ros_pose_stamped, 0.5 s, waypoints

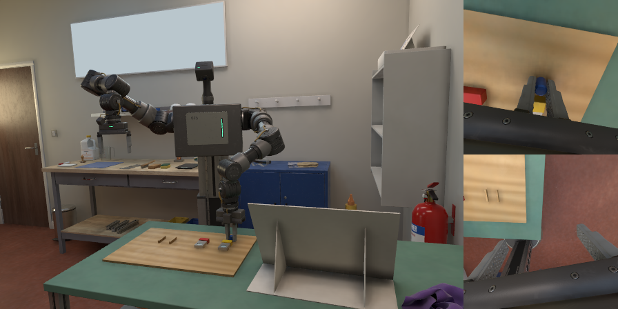R 455 -365 390, 0 0 -100, 0 -100 0, 110. L 555 127 25, 0 0 -100, 34 94 0, 17. Base. Camera 1904 210 557, -99 -5 -14, -4 100 -4
right_pose: {position: {x: 0.4546, y: -0.3654, z: 0.3905}, orientation: {x: -1.000, y: 0.000, z: 0.000, w: 0.000}}
right_gripper: {position: 0.1100}
left_pose: {position: {x: 0.5547, y: 0.1273, z: 0.0250}, orientation: {x: -0.170, y: -0.985, z: 0.001, w: 0.000}}
left_gripper: {position: 0.0172}
base: {forward: 0.0000, left: 0.0000, turn_left: 0.000}

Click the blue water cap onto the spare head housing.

right_pose: {position: {x: 0.4547, y: -0.3651, z: 0.3904}, orientation: {x: -1.000, y: 0.000, z: 0.000, w: 0.000}}
left_pose: {position: {x: 0.5589, y: 0.1441, z: 0.0327}, orientation: {x: -0.170, y: -0.985, z: 0.001, w: 0.000}}
left_gripper: {position: 0.0002}
